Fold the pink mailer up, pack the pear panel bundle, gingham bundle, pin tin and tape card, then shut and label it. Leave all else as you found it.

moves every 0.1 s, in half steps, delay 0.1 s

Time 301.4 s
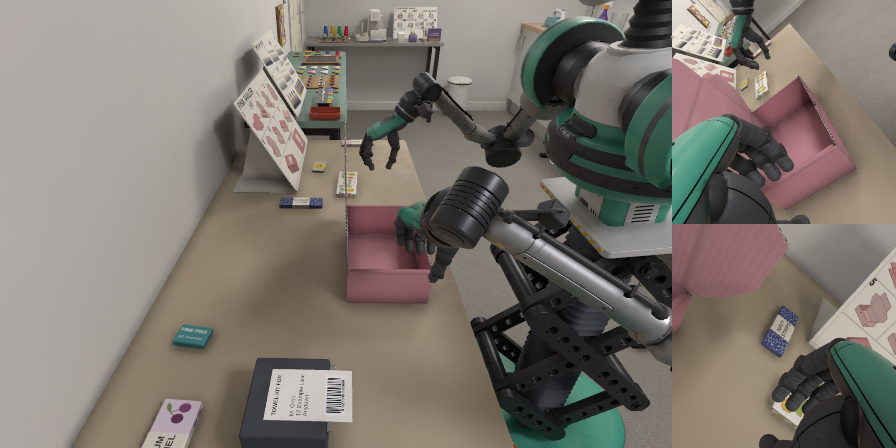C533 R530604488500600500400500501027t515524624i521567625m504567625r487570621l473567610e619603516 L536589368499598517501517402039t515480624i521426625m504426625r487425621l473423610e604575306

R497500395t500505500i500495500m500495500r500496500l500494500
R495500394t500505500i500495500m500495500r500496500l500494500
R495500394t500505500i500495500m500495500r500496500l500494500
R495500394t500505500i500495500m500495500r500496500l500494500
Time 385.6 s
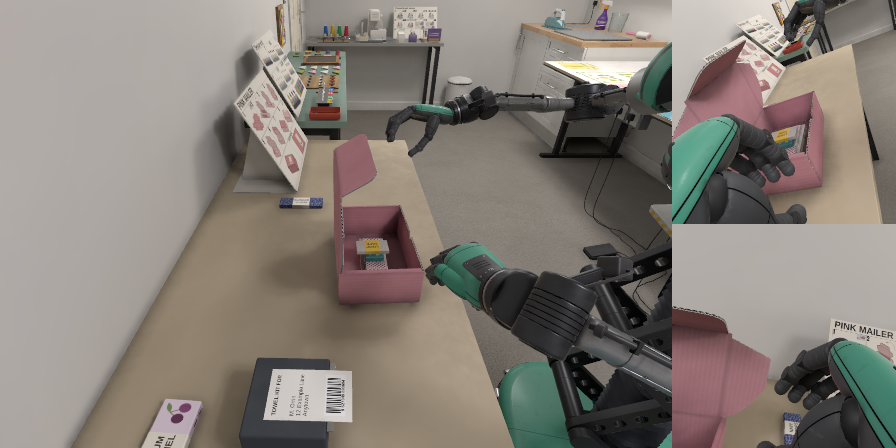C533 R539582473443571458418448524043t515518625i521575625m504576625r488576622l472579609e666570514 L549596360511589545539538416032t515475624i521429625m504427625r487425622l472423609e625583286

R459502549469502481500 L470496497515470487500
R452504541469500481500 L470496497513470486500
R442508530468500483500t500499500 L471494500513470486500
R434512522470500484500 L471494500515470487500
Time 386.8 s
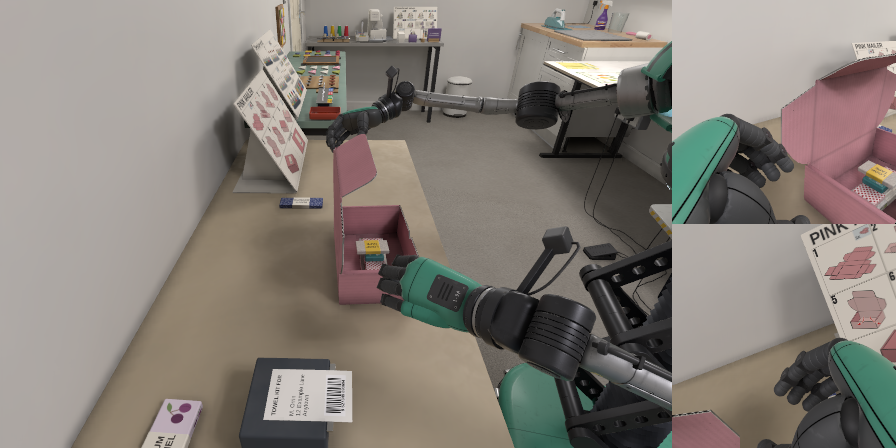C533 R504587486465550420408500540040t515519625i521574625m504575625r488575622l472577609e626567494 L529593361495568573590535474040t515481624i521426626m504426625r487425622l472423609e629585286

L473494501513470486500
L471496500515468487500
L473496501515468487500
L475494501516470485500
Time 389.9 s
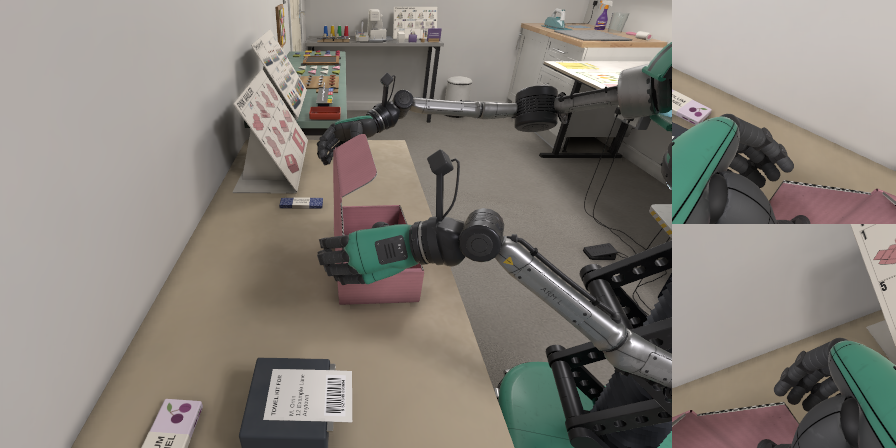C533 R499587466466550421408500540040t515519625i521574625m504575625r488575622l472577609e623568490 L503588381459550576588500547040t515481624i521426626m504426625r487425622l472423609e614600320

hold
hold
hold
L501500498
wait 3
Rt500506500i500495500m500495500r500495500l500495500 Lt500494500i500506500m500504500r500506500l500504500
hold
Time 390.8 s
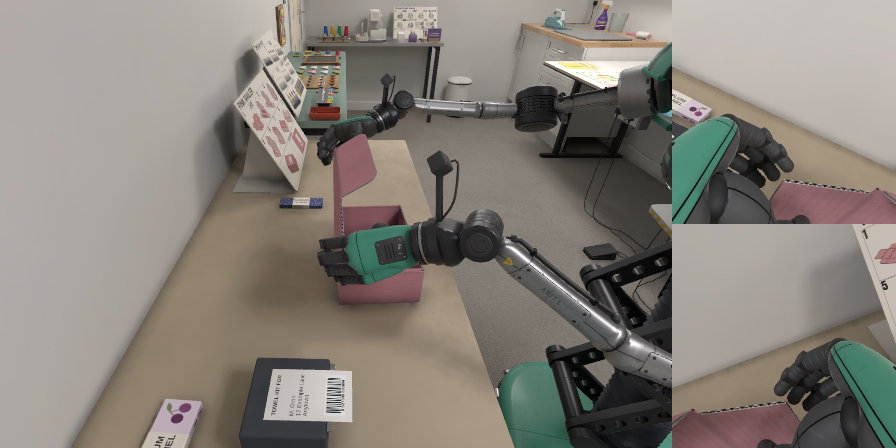C533 R500588466466550421408500540040t515519625i521574625m504575625r488575622l472577609e623569491 L503588381459550576588500547040t515481624i521426626m504426625r487425622l472423609e614600319

Ri500495500m500495500r500495500l500495500 Lt500494500i500506500m500504500r500506500l500504500
Rt500505500i500495500m500495500r500494500l500495500 Lt500495500i500506500m500504500r500506500l500505500
Rt500505500i500495500m500495500r500495500l500495500 Lt500496500i500506500m500504500r500506500l500505500
Rt500505500i500495500m500495500r500494500l500495500 Lt500496500i500506500m500504500r500506500l500505500
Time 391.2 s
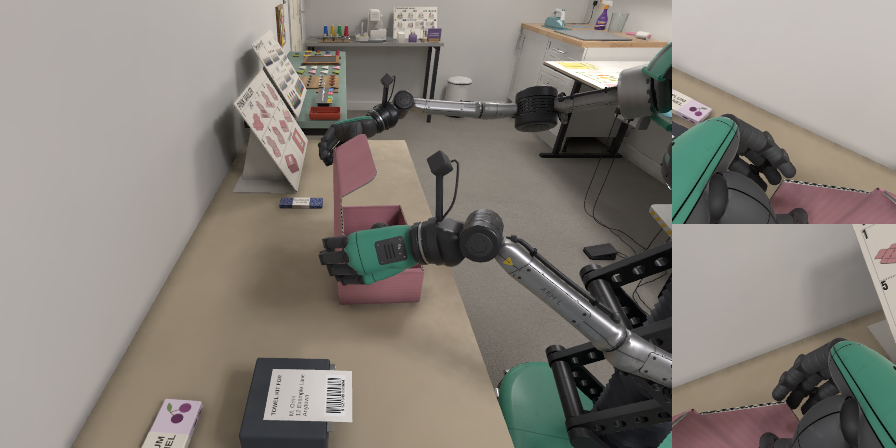C533 R500588466466550421408500540028t515525625i521568625m504569625r488569622l472571609e623569491 L503588381459550576588500547027t515474625i521433626m504431625r487433622l472428609e614600319

Rt500505500i500495500m500495500r500494500l500495500 Lt500495500i500506500m500504500r500506500l500505500
Rt500505500i500495500m500495500r500494500l500495500 Li500506500m500504501r500506500l500505500
Rt500505500i500495500m500495500r500494500l500495500 Lt500495500i500506500m500504501r500506500l500506500
Rt499505500i500495500m500495500r500494500l500495500 Lt500495500i500507500m500505500r500506500l500506500
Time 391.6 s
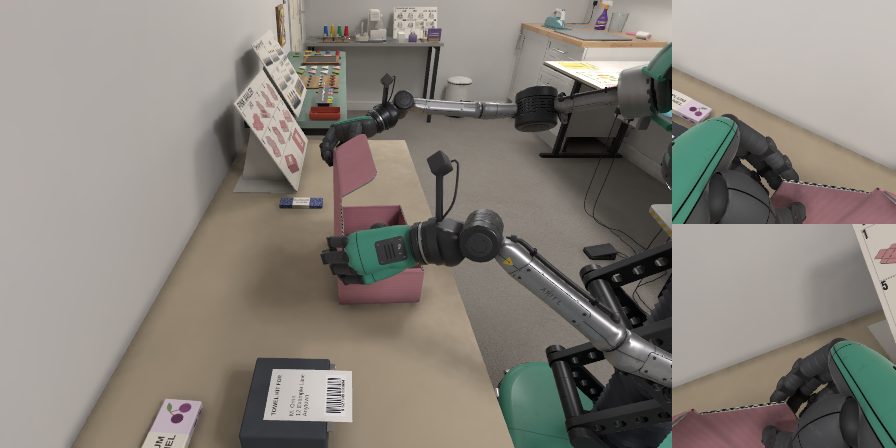C533 R500588466466550421408500540015t516532625i521562626m504562625r488561622l472564609e623569491 L503588381459550576588500547015t515468625i521441626m504436625r487440622l472434609e614600319

Rt499505500i500495500m499495500r500499500l500494500 Lt500495500i500507500m500506500r500506500l500506500
Rt500505500i500494500m499495500l500494500 Lt500499499m500506499r500501499l500506500
Rt500500499i500494500m500495500r500501499l501494500 Lt500500499m500506499l500506500
Rt500503499i500497500m500499500r500498499l501494500 Lm500506499l500505500
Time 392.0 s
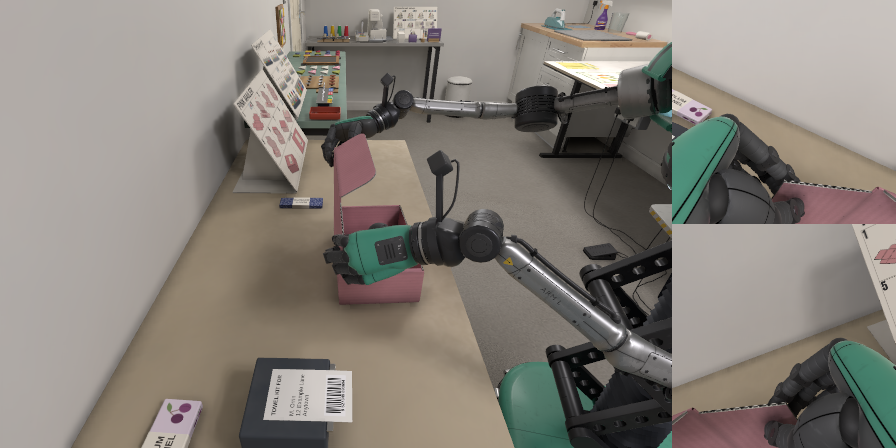C533 R500588466466550421408500540005t515536625i521556626m504556626r487559622l472557609e623569491 L503588381459550576588500547006t515466625i521448626m504442626r487445623l472442609e614600319

Rt501510497i499497498m501498498 Lm500505500
Rt502518494i499494497m500497498 Li500504499m500499500l500503500
Rt502522492i499492496m500495497r501497499 Lt501491497i500507497m500500499r500501500l500505500
Rt502520492m500494497 Lt502483495i499510496m501502498
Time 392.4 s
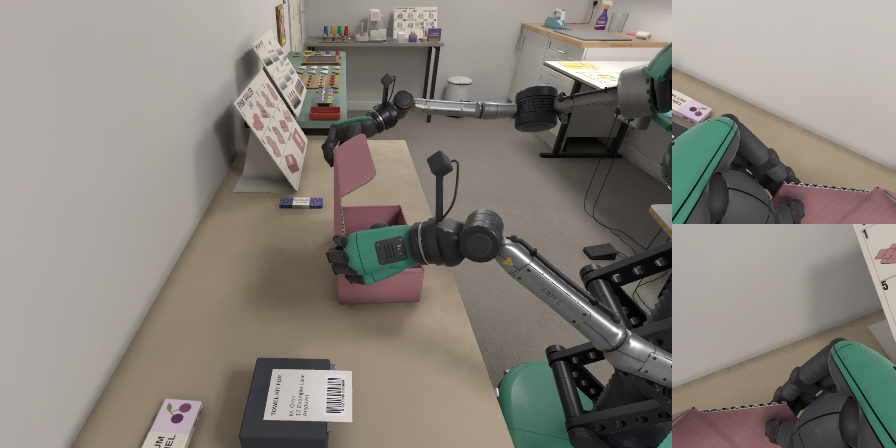C533 R500588466466550421408500539001t515538624i521552625m504556625r487559622l473552609e623569491 L503588381459550576588500547004t515467624i521449626m504447625r487444621l472447610e614600319

Ri499491496m501493497r501496498 Lt502479493i499510496m501504498r501502499
Lt502481493r501503499
Rt502518493 Li498512495
Rm500494497r500498499 Lr500502499
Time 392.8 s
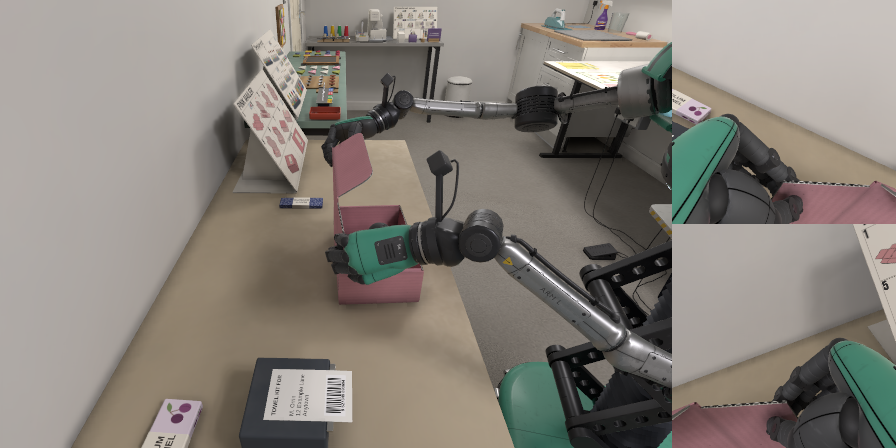C533 R500588466466550421408500539000t515540624i520552625m504555625r488558621l473551609e623569490 L503589381459550576588500547000t515463624i522451625m505447624r488445621l472451610e614600320

hold
hold
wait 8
R506498501500510500500 L507500499500492500500
R518500500501524498500 L519502502500478500500
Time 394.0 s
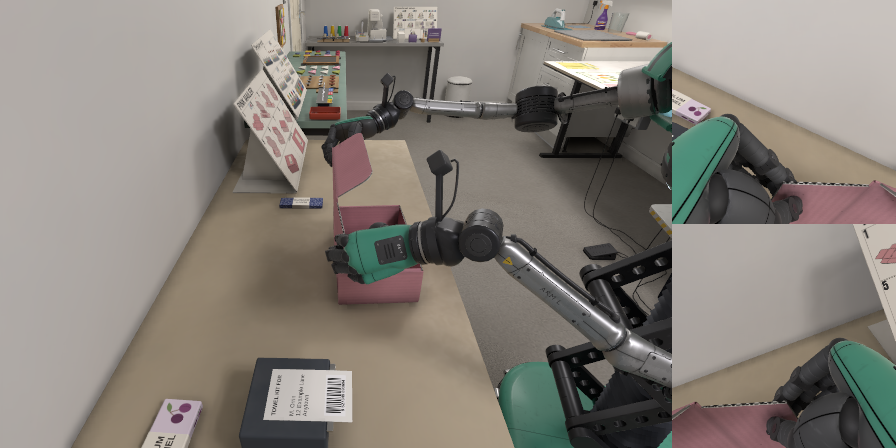C533 R500588466466550420408500539000t515540624i520552625m504555625r488559621l473551609e623569490 L503588381459550576588500547000t515463624i520451625m505447624r488446621l472451610e614600319

R530502497501532498500 L529502509498466499500
R537502491499534497500e546508539 L533502514499464497500
R536502484498534495500e537524520 L533502520500464496500e517518548
R532500475499534493500 L530502525500464496500e502508538
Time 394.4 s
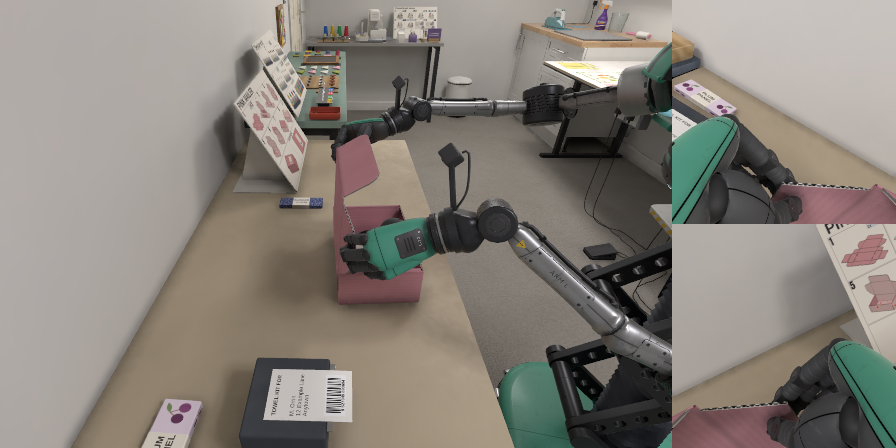C533 R504588465451551430418500557000t515540624i520552625m504556625r487560621l473551609e632569499 L508589382445551566577500564000t515463624i520451625m505447624r487445621l472451610e618605328

R530500470501534494500 L529500532499464493500m500505498r500502499e489500537
R528498464501534494500 L527500537500466491500e477492540
R525498456502534492500 L523500546498468490500e468484545
R519498449501532487500 L517502552499468488500e459476549
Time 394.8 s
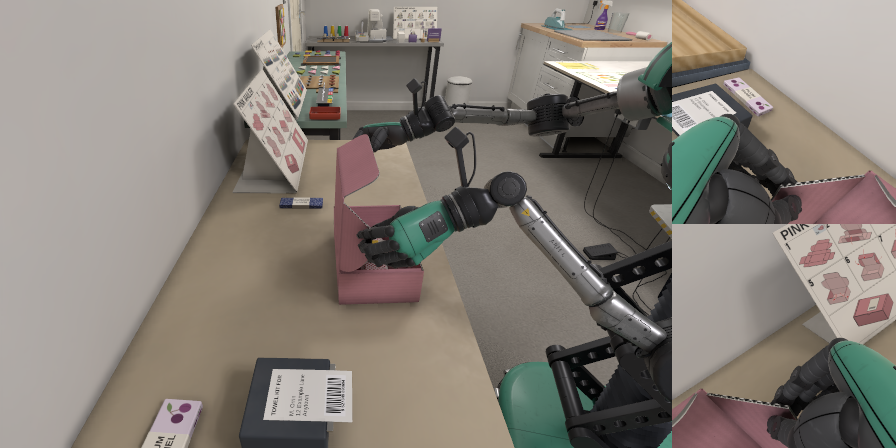C533 R511588461437554445436503576000t515541624i520553625m504555625r488557621l473551609e636576498 L514588386432554550557497582000t515463623i520450625m505448624r487446620l472451610e617606335

R517500446501526489500 L516504556499474488500e458474547
R518506449501518494500 L515508553497482492500m500501499e465476537
R526516459501510498500 L522520542498490499500e486490516
R538530476500502504500t499516494i500489496 L536532526499496506500e517510492
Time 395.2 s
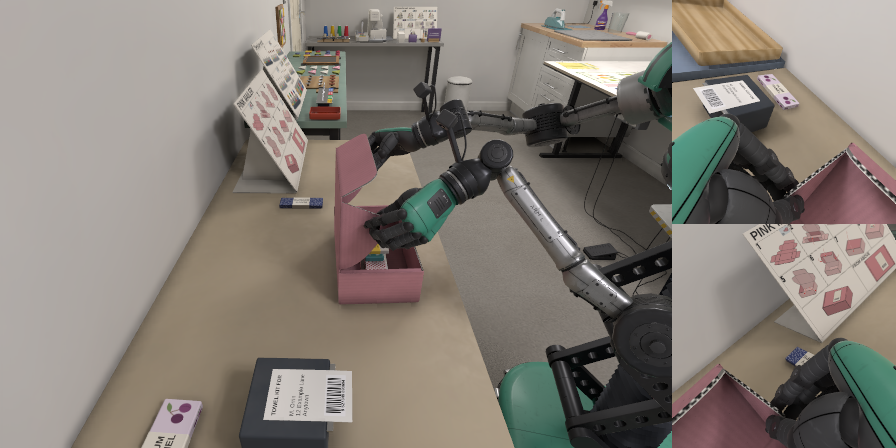C533 R515588453430558459453505588000t517540624i520555626m504553624r488557620l473551609e632580492 L517589395427559535539495592000t517464624i519449626m505450623r487446620l472451610e609601344

R545544488498498508500 L545546512500502509500t499483494e535524477
R545552494498496510500 L545552508499504511500
R538558498498496510500 L538558504499504511500
R530560501499496513500 L532562502499504511500
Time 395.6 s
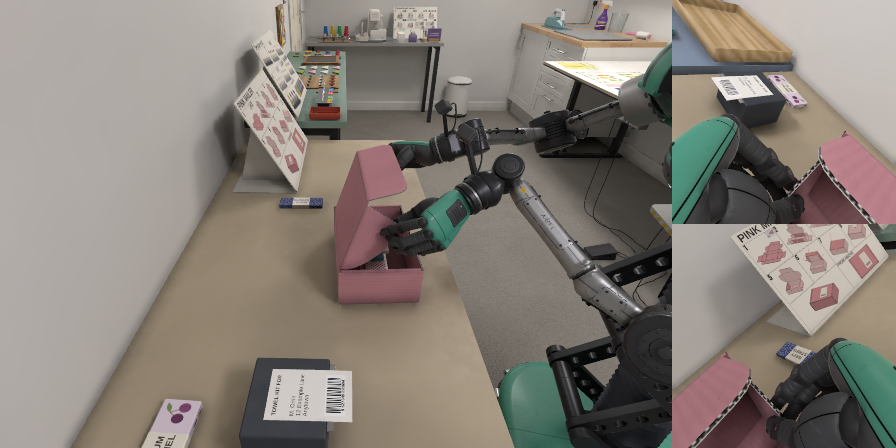C533 R524594452424553462455501589000t515540624i521557626m504554624r488557620l473551609e640585494 L526595397421553532537499593000t517463624i520447626m505450623r487446620l472451610e615605341

R522550501498496510500 L522552499498504508500
R510528498i499486495m500497499 L511530501t499484494
Ri499484494 L501512503500504500500
Ri499486494
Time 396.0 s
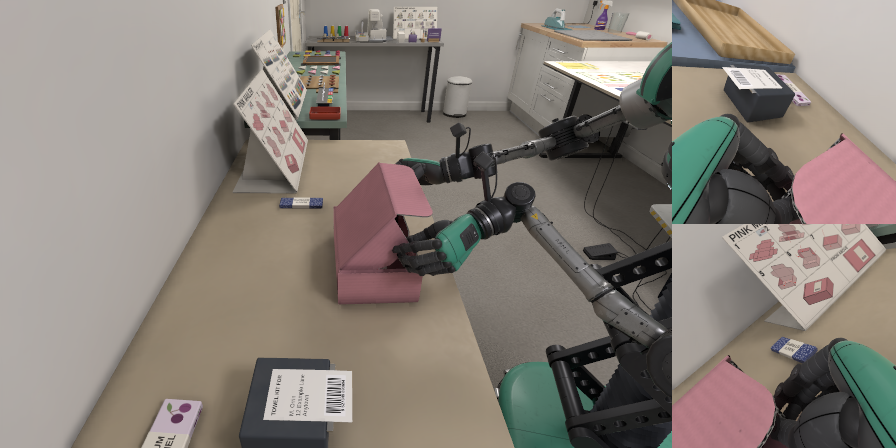C533 R529603453421546461455498589000t514540624i521557626m504554625r488557620l473551609e648589496 L531604397418547532537502593000t516463624i520447626m505450623r487446620l472451610e621608336

hold
Lt499492498i500508498
Ri500485494 L496504503t501500500i500499500
L496502503t500501500m500499500r500499500l500499500
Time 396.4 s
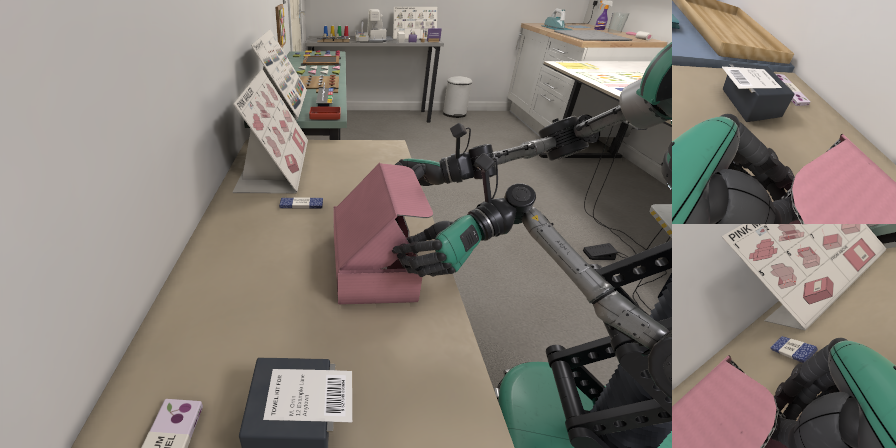C533 R529603453421546460455498589000t514540624i520557626m504554625r488557620l473551609e649589496 L531604397418547533538502593000t516464624i520447626m505450623r487446620l472451610e621608335

L496502503t500501499i500497500m500498500r500498500l500498500
L497500501t499501499i500496500m500497500r500497500l500497500
R498504495501498498500i498486495 L497500501t499501499m500496500r500496500l500496500
L512498499t499508500i500487498m500490501r500491501l500487500
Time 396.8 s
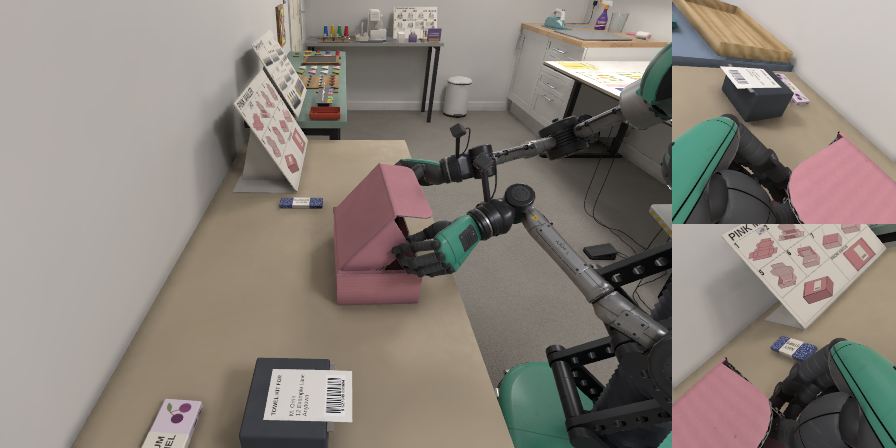C533 R529603453421546460454498589000t515540624i522556626m504554625r488557620l473551609e649589496 L530604396418547533538502592004t516467624i520447626m505447623r487444620l472449609e621608335

Ri498485494 L537496497t499516500i500477498m500486502r500487501l499482500e513504486
L551494486t499514501i501476495m500485502r500487501l500482500e522506473
L548490469t500506501i501485498m500489502e525506461
L538488447t500499501i501499501l501493500
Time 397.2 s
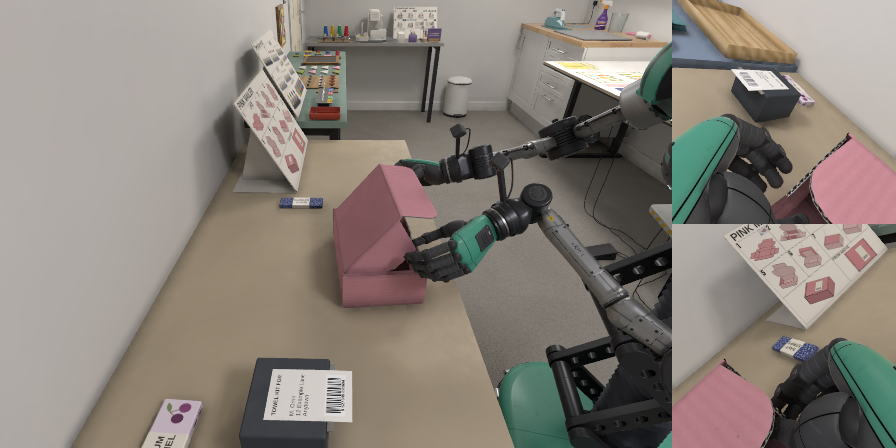C533 R528603452421546460454498589000t515540624i521555626m504554625r488557620l473551609e648589495 L538602394419547534539501592038t515480624i520424624m505432625r487430621l472430610e624608332

L527484424t500497500i501506502
L516484433
L507492466
hold
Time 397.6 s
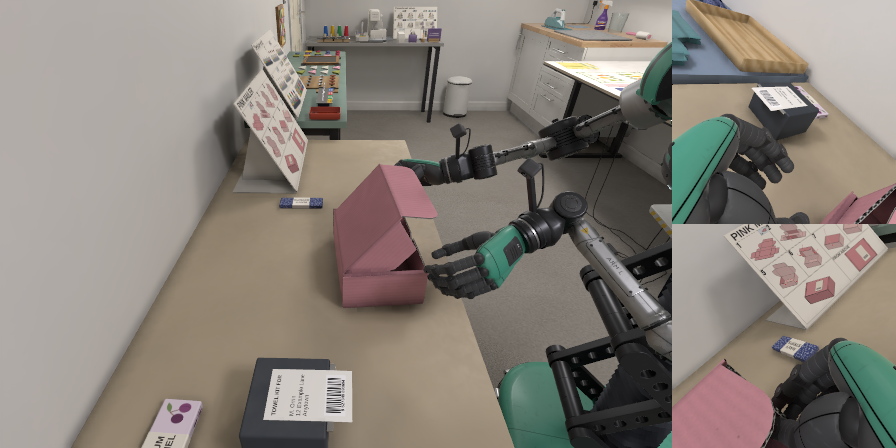C533 R528603452421547460454498589000t515540624i521555626m504554625r488557620l473551609e648589495 L543600381419547534539501592035t515478624i521427625m505428626r487428621l472425610e630608319

Li500501500
hold
hold
L485492499500512491500t500497500i500502500m499504499r500502500l500501500
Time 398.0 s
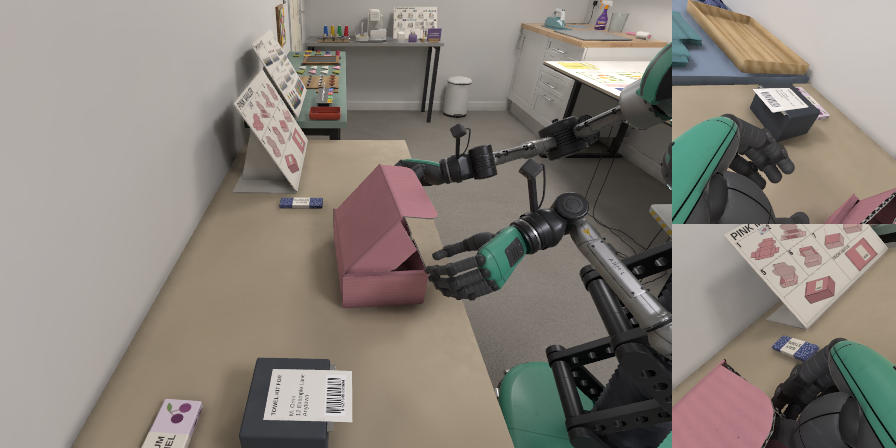C533 R528603452421547460454498589000t515540624i521555626m504553625r488557620l473551609e648589495 L543600381419547533539501592035t515478624i521428625m505428626r487428621l472425610e630608319

L469484501502524481500t500495500i500504500m499506499r500505500l500504500e473486483
L462480502502528477500i500504500e466482482
L463480503502528477500t500496500i500504500m500505500r500505500l500504500e466482488
L465480504502528477500t500496500i500504500m500504500r500505500l500505500e466482493
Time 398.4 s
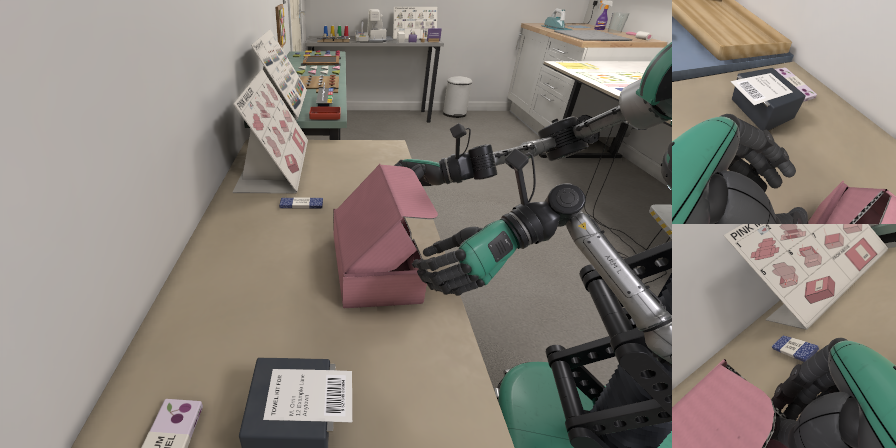C533 R528603452421547460454498589000t514540624i521555625m504553625r488557620l473551609e648590495 L537597382432557546553495585025t515473624i521432625m504434625r487433621l472429610e626606317

R500504500 L465482504502528477500t500496500i500504500m500504500r500505500l500505500e462482496
L463480503502528477500t500496500i500504500m500504500r500505500l500506500e461478499
Rt502516494i499485494m500498499 L462482502502528477500t500496500i500504500m500504500r500505500l500506500e457476502
L463482504504526478500t500496500i500504500m500504500r500505500l500506500e456474504
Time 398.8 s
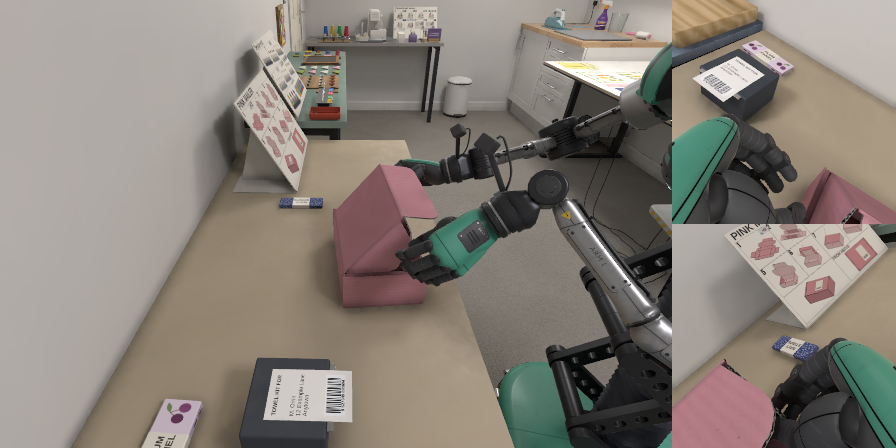C533 R528603452421547460454498589000t515540624i521555625m504553625r488557620l473551609e648589495 L530594383454566559567483572016t515469624i521437625m504439625r487439621l472435610e618602316

L464482505504526478500t500496500i500505500m500504500r500505500l500506500e455474507
L463480504501528478500t500496500i500505500m500504500r500505500l500506499
L463482504501528478500t500495500i500505500m500504500r500505500l500506499
L463484504502528477500t500495500i500505500m500505500r500505500l500505500
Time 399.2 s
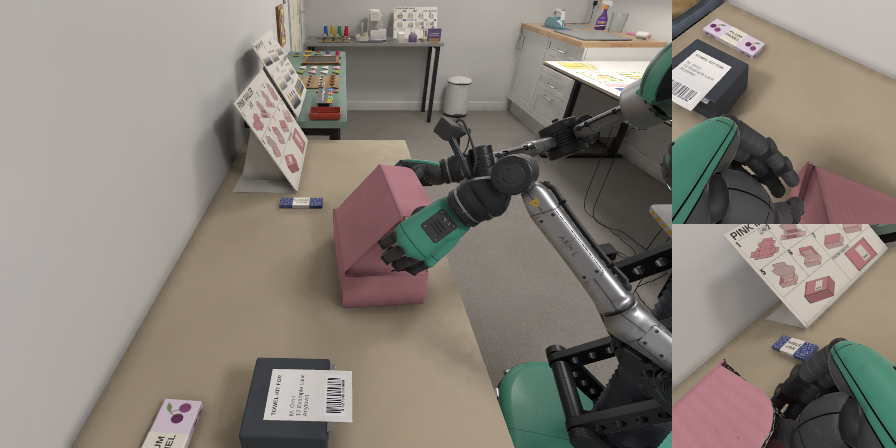C533 R528603452421547460454498589000t515540624i521555626m504553625r488557620l473551609e648589495 L523590385478571567576470557006t515464624i521443625m504444625r487445622l472443609e608596318

L463482504502528477500t500495500i500505500m500505500
L463482504502526477500t500495500i500505500
L463484507503526479500t500495499i500503499m501501500
L467486518504524482500t501484494i499509496m501504498
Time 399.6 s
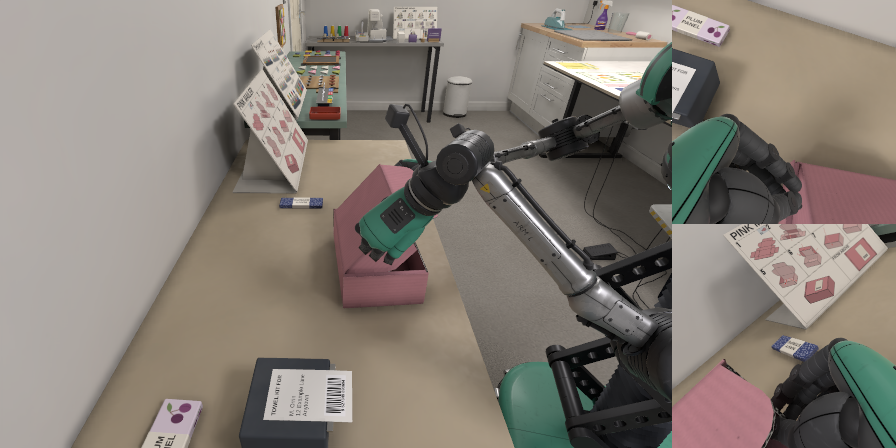C533 R528603452421547460454498589000t515540624i521555626m504553625r488557620l473551609e648589495 L516587386505572570580455540000t515459625i521447626m504449625r487449622l472447610e597587323

L472490531502518486500t503473487i498515493m501507496
L481498555500510491500t502480491i499512495m500506497
L488502576t502491496i500507497m500503499
L492504587t501500499i502503499m500500501
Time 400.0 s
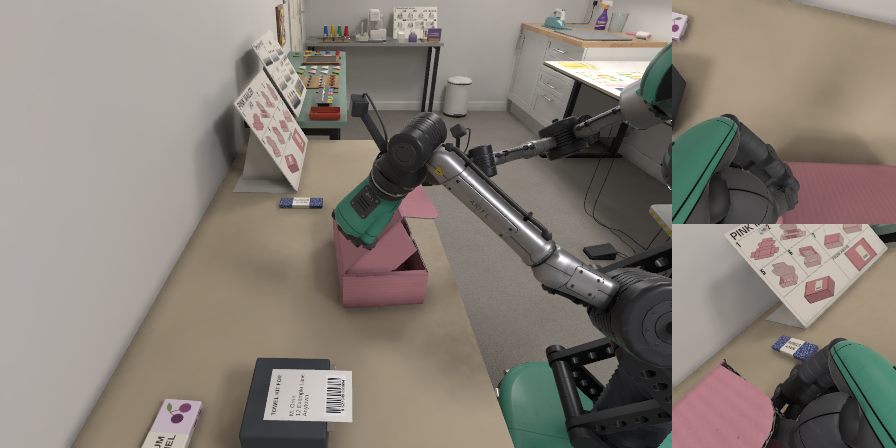C533 R528603452421547460454498589000t515540624i521555626m504553625r488557620l473551609e648589495 L512586395520570569579447530000t514455623i520447626m504450624r487449622l472447610e589579331

L494506588
L495506586i500502500e487476538
L498508579e487474532
L503510559
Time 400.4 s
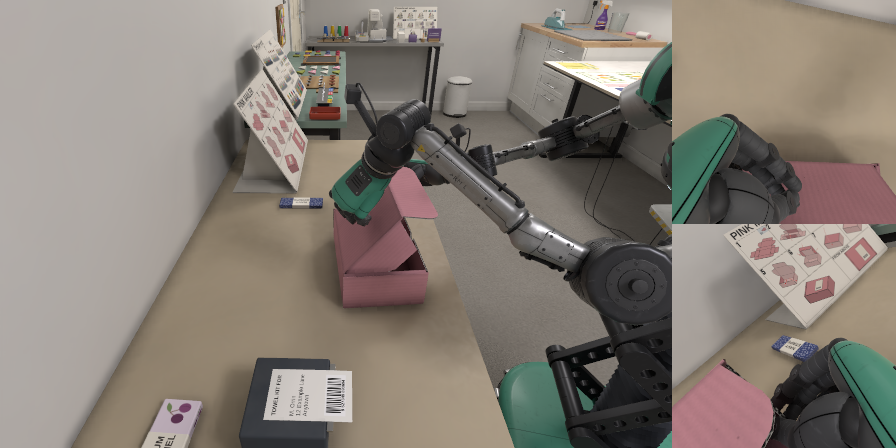C533 R528603452421547460454498589000t515540624i521555626m504553625r488557620l473551609e648589495 L511587414520570569580448531000t515458623i521447626m504450625r487449622l472447610e586575342

L510514544m500501499
L514514540
L514514535
L509508522i500503499
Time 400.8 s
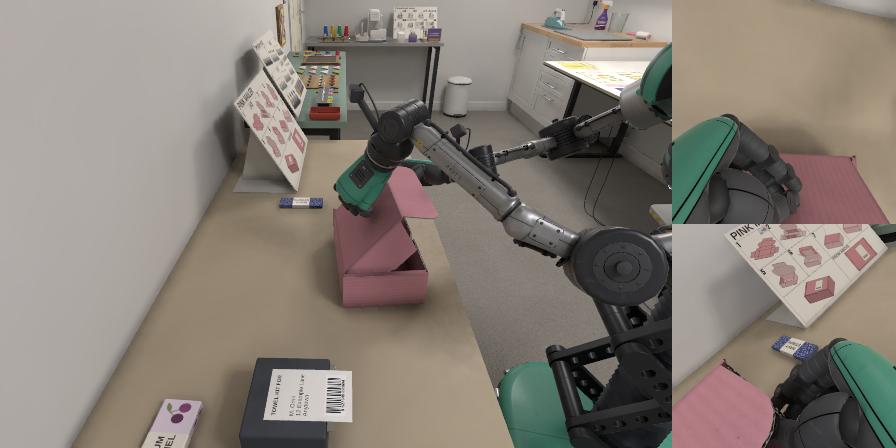C533 R528603452421547460454498589000t515540624i521555626m504553624r488557620l473551609e648589495 L513590424519570569580448531000t515458623i521448626m504450625r487449622l472447610e586574347

L503504508
hold
Lt501497500
Rt501512496i499488495m500499500
R498502499t500504499i500496499
R498500499501496498500t500499500i500501500m500501500r500501500
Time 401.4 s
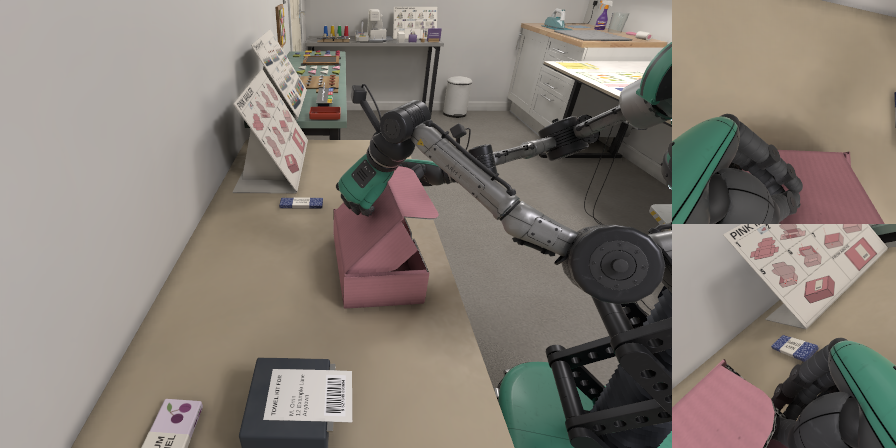C533 R528603452421547460454498589000t515540624i521555626m504553625r488557620l473551609e648589495 L514590426519570569580448531000t515458624i522448626m504450625r487449622l473447609e587574349

R498498499t500499500i500502500m500502500r500502500l500502500
R498498499498496499500t500499500i500502500m500503500r500503500l500503500
R498496499498496499500t500498500i500502500m500503500r500503500l500504500
R502496501t500495500i500505500m500506500r500506500l500506500
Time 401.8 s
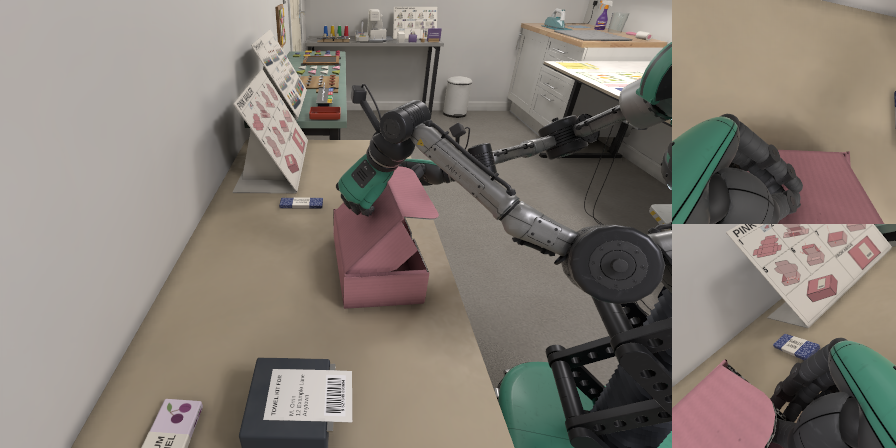C533 R528603452422547458452499588003t515538625i522557626m504555625r488558620l473553609e648589496 L514591426519570569580448531000t515458624i522448626m504450625r487449622l473447609e587574349

R528494507502498501500t500489499i500512499m500511500r500511501l500511500e519490520
R554494517t500486499i499514499m500513500r500511501l500515500e541484535
R551490542t500489500i499510500m500511501r500510501e550474544
R536486564r500505500l500509500e548464545
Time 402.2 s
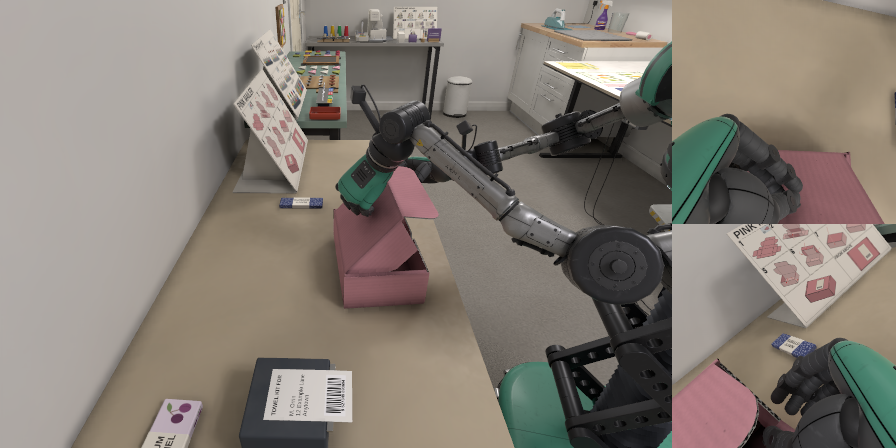C533 R534602454423547457451498587023t515528624i521568625m504566625r488569621l473564609e653587500 L513591426519570569580448531000t515458624i522448626m504450625r487449622l473447609e587574349

R523486568504496500500r500501500l500506500
R517492557510494502500i500499500
R518500522518488504500
R522508486526484506500
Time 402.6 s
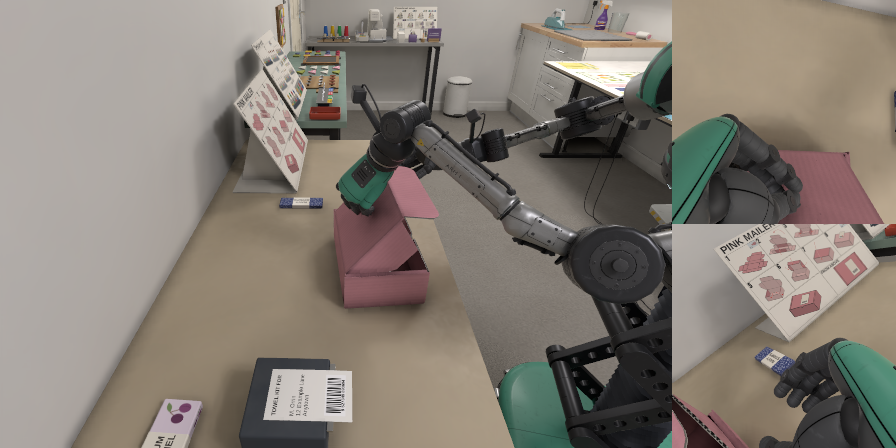C533 R540600466423548457449495586035t514522624i521572626m504572626r488573621l473574609e662579509 L514591426519570569580448531000t515458624i522448626m504450625r487449622l473447609e587574349

R525512470529482505500
R526512468531482506500
R525512470530482507500 Lt500497499
R524512467530482507500
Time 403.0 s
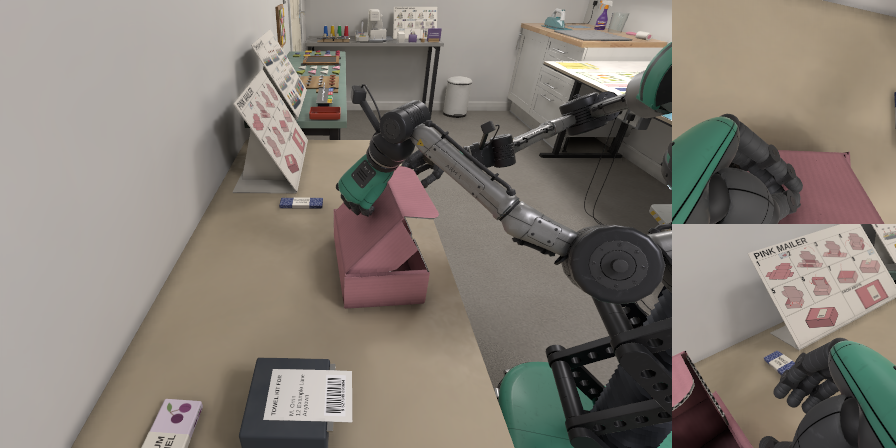C533 R545602462427554459439476575035t514522624i521572625m504572626r488572621l473575609e666578510 L514591426519570569580448531000t515458624i522448626m504450625r487449622l473447609e587574349

R524512467531482506500
R526512468531480506500e506492507
R525512470530480507500e506490507
R525512470528480507500
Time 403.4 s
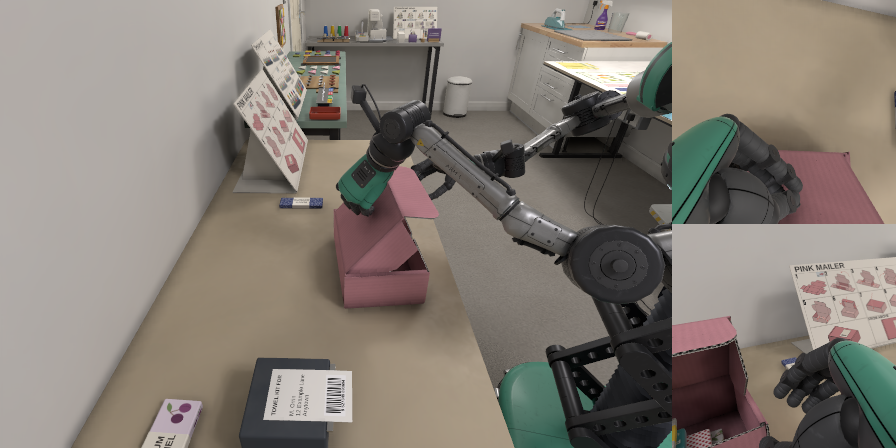C533 R551605455430560462431457559035t514522624i521572625m504572626r488572621l473575609e668577511 L514591426519570569580448531000t515458624i522448626m504450625r487449622l473447609e587574349

R523512469529482505500
R523514469531482506500
R519514469530482507500
R515516467530480507500
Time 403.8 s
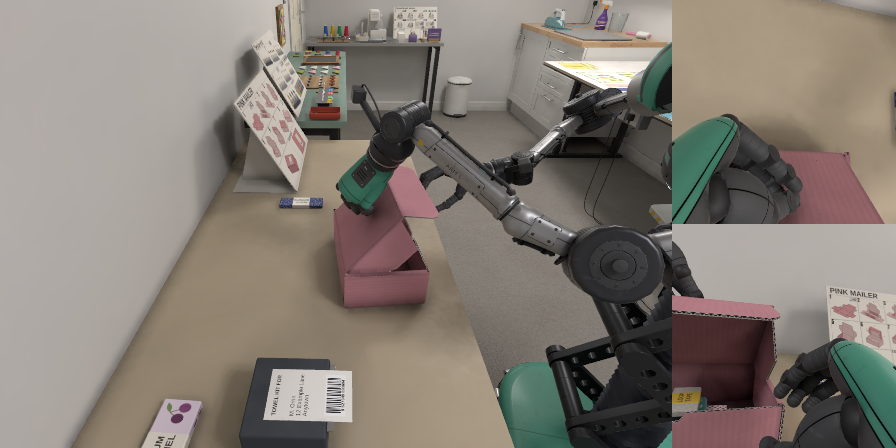C533 R556608449432565467427443538035t514522624i521572625m504572626r488572621l473575609e669577511 L514591426519570569580448531000t515458624i522448626m504450625r487449622l473447609e587574349

R509518467531480506500 Ll499500500
R506520469531482506500
R502520472529482505500
R498522471528480507500
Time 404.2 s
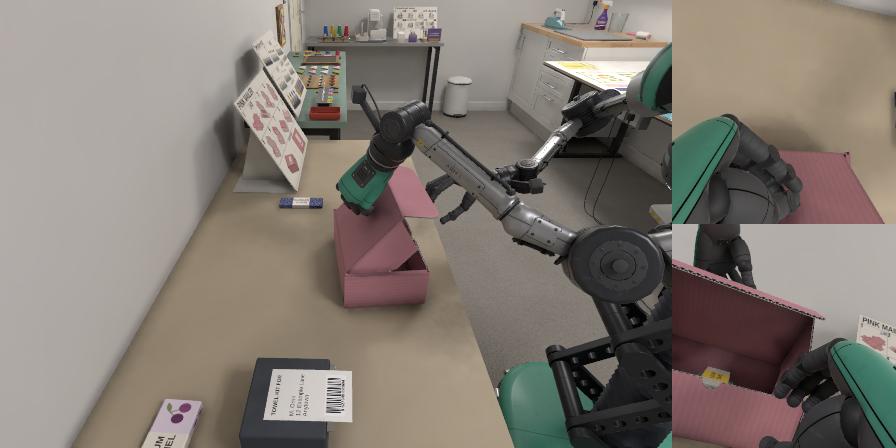C533 R558612442433569473426434513035t514522624i521572625m504572626r488572621l473575609e668578510 L514591426519570569580448531000t515458624i522448626m504450625r487449622l474447609e587574349

R497522470530480507500
R496524471531482506500
R497522470531482506500
R498522472531482506500e476500495
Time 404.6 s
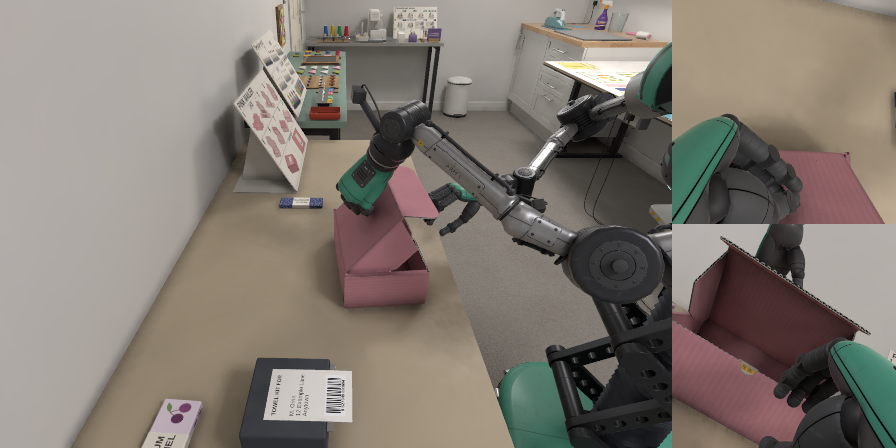C533 R557617436434572480429431488035t514522624i521572625m504572626r488572621l473575609e664580509 L514591426519570569580448531000t515458624i522448626m504450625r487449622l474447609e587574349

R498522471528480507500e474498494
R498524472528480507500
R497522470531482506500
R497522470531482506500
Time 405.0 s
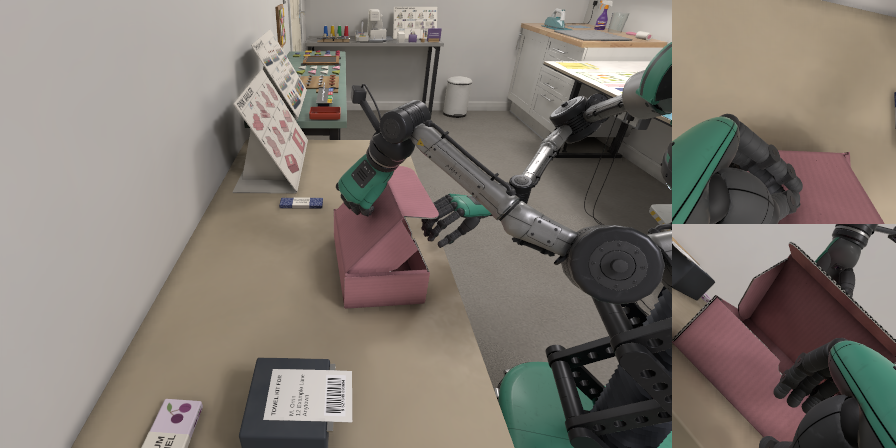C533 R557622430433573486436433463035t514522624i521572625m504572626r488572621l473575609e659581507 L514591426519570569580448531000t515458624i522448626m504450625r487449622l473447609e587574349

R497522470531482506500
R497522474528482507500
R499514484516488503500
hold
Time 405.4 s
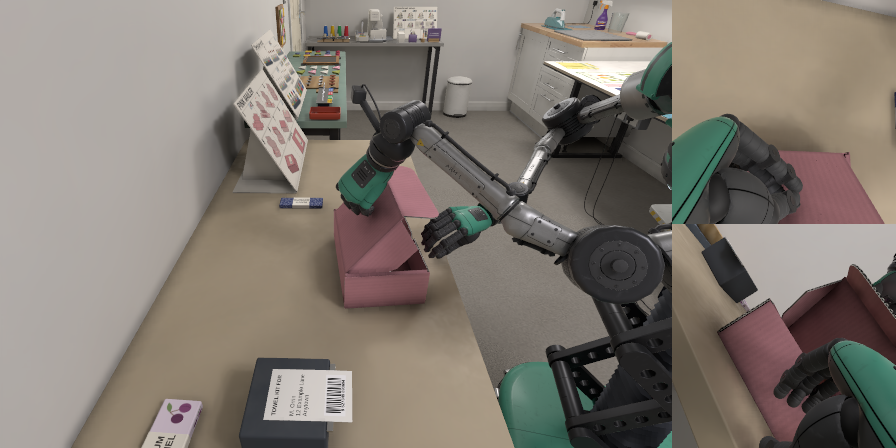C533 R555627424431572494445442440035t514522624i521572625m504572626r488572621l473575609e653581505 L514591426519570569580448531000t515458624i522448626m504450625r487449622l474447609e587574349

Rt501499500
R500500500500500500500
Rt501498500
R498500499
R486500498t502498501
R474500499t502497501
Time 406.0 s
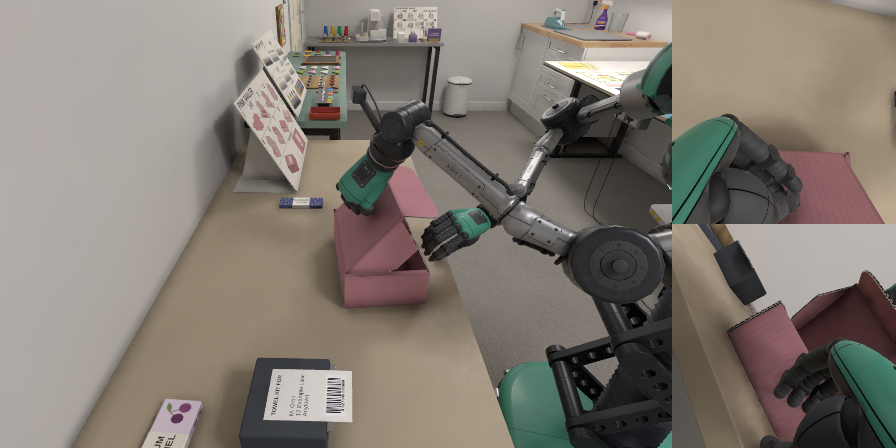C533 R555628424431572494446443438034t514523624i521572625m504572626r488572621l473575609e652581505 L514591426519570569580448531000t515458624i522448626m504450625r487449622l474447609e587574349

R478500499 L509506500500500509500e503512479
L520512500498500519500e512528466
Rt501497500 L526516501497500521500
L527516504499500522500
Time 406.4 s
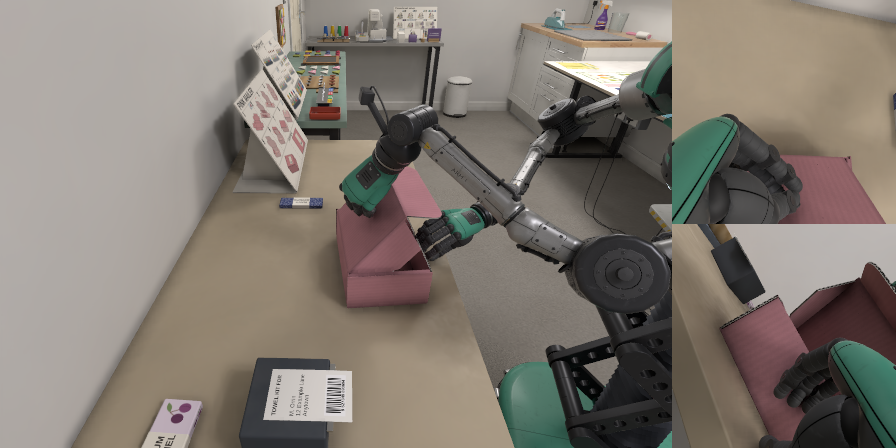C533 R552628423431572494446443438034t515523625i521572625m504572626r488572621l473575609e650581503 L515592426514572568583454531000t515458624i522448626m504450625r487449622l475448609e588577345

L525520503498500523500
Rt501497500r499501501 L523520502499500522500
L514514502499500513500
Rr499502501 L506506501500500504500
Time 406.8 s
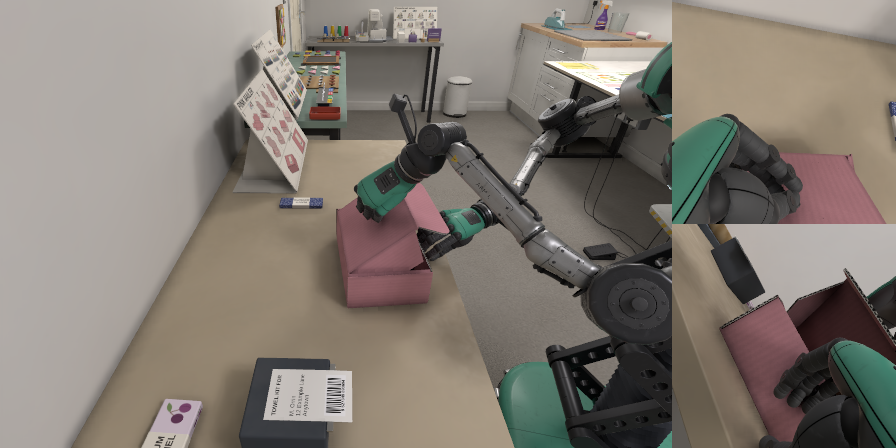C533 R552628423431572494446443438034t515522624i521572625m504572626r488572621l473575609e650581503 L520595426502574567590468531000t515458624i522448626m504450625r487449621l475448609e592584340

Rt501496501
hold
R504500502r500502500
R530500503498500499500
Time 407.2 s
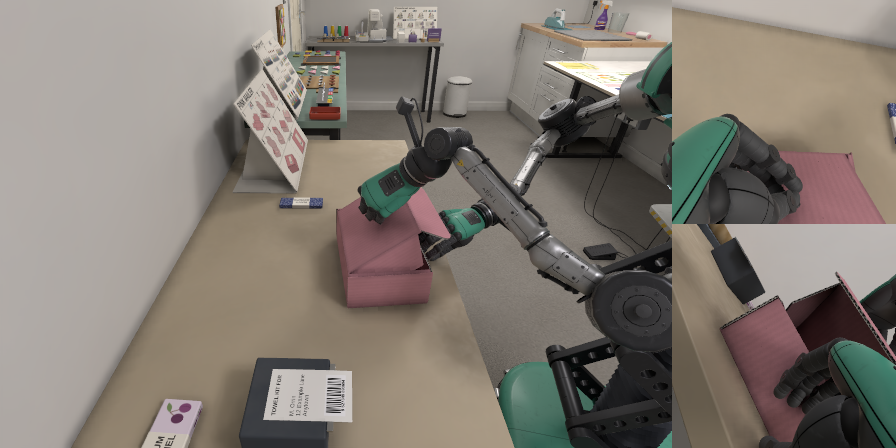C533 R552628423431572494446443438034t515522624i521572625m504572626r487572622l473575609e650581503 L521595426501574567590470531000t515458624i522448626m504450625r487449621l474448609e593585339

R556496504496502498500
R555484501490510493500r500499500e526490519
R537470496484520488500t502497500e510490511
R527462490480524486500t500501500e503494504
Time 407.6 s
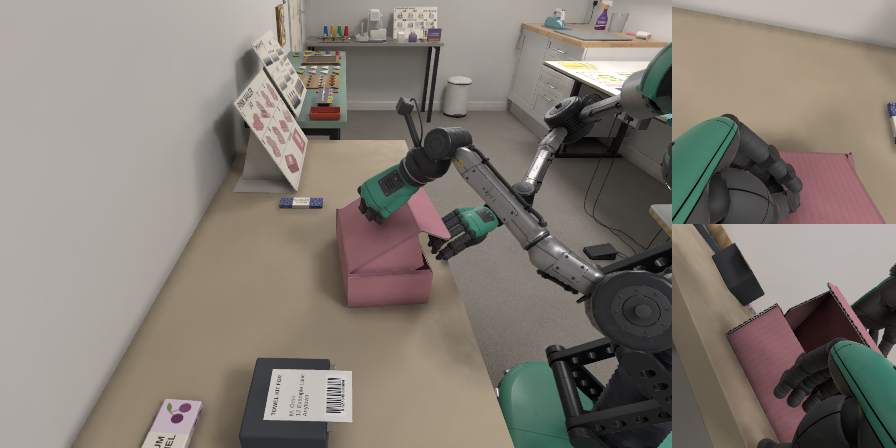C533 R561626424433574494441442444038t516519625i521572625m504572626r487573622l473575609e655580507 L521595426501574567590470531000t515458624i522448626m504450625r487450621l474448609e593585339

R522460491480524486500t499503500
R514454493487518485500
R504450495493512486500
R490460498499506488500
